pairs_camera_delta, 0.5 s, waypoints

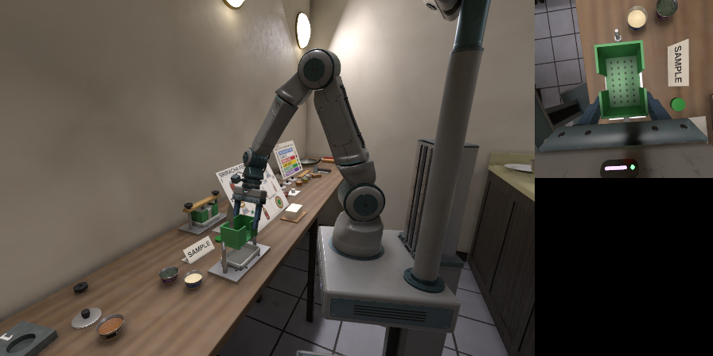R -76 155 867, -15 99 -4, -87 -12 47, 72. Base. Camera 516, -1 -96 -27

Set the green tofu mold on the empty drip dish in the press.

position x=+1 y=+38 z=+11 rotation rx=+0.0 ry=-0.3 rz=+0.0 grip=-8
